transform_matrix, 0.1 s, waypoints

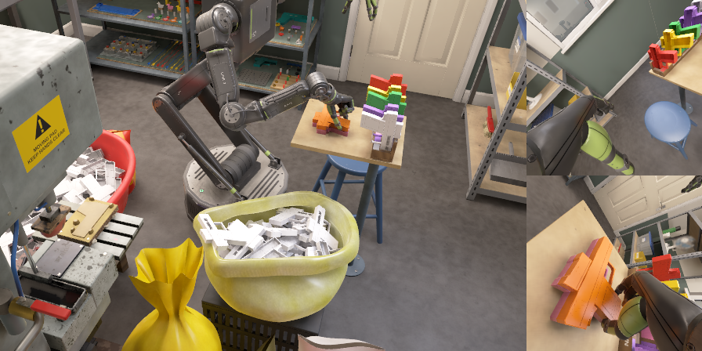R 510 -101 37, 47 -1 -88, 1 100 -1, 27, tips 15 17 124, 15 76 125, 6 43 69, -10 40 61, -21 40 56. L 366 340 261, 0 0 -100, -100 0 0, 96, tips 15 12 123, 21 -106 124, 4 -106 125, -13 -107 122, -28 -104 102. Base. Camera 899 -1493 975, -34 68 -65, 88 48 4
right matrix: -0.882 0.014 0.472 0.510 0.008 1.000 -0.014 -0.101 -0.472 -0.008 -0.882 0.037; gripper: 0.027; thumb: 0.015 0.017 0.124; index: 0.015 0.076 0.125; middle: 0.006 0.043 0.069; ring: -0.010 0.040 0.061; little: -0.021 0.040 0.056
left matrix: 0.001 -1.000 -0.002 0.366 -1.000 -0.001 -0.001 0.340 0.001 0.002 -1.000 0.261; gripper: 0.096; thumb: 0.015 0.012 0.123; index: 0.021 -0.106 0.124; middle: 0.004 -0.106 0.125; ring: -0.013 -0.107 0.122; little: -0.028 -0.104 0.102
base: 0.000 0.000 0.000

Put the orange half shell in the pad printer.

right matrix: -0.887 0.016 0.462 0.510 0.014 1.000 -0.007 -0.101 -0.462 0.000 -0.887 0.065; gripper: 0.013; thumb: 0.017 0.039 0.120; index: 0.017 0.054 0.120; middle: 0.006 0.043 0.064; ring: -0.010 0.041 0.058; little: -0.021 0.041 0.052
left matrix: 0.001 -1.000 -0.001 0.366 -1.000 -0.001 0.000 0.340 0.000 0.001 -1.000 0.261
